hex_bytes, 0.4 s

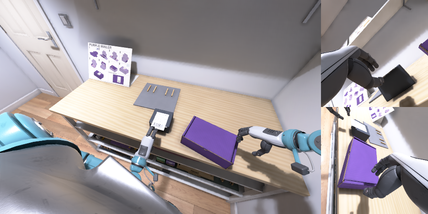R 353 460 213, 0 100 0, -47 0 88, 50, tips 15 14 124, 21 79 125, 4 80 125. L -31 534 310, 27 47 84, -14 88 -45, 30, tips 15 -25 124, 21 -69 125, 4 -69 125. Base. Head 34 47. Camera 1427, 0 73 68, 100 0 0

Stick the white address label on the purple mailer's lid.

8008008008008008007AF8008008008008008008008008007ED7F689B800800800B4E7FE7F1800801813806800800800800800800800800
